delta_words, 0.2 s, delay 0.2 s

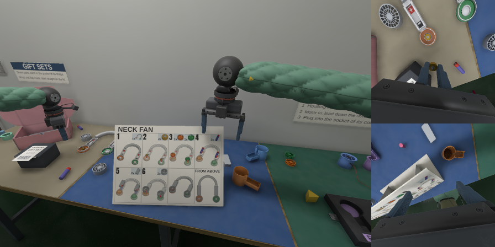R 124 284 477, 0 100 0, 92 0 -38, 110. L -608 423 668, 0 100 0, 61 0 -79, 20. Base. Camera 550, 0 46 89, 100 0 0

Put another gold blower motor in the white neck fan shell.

R right 0 tipaway 0 L right 88 down 19 away 34 ccw 8 close 20 B500500500
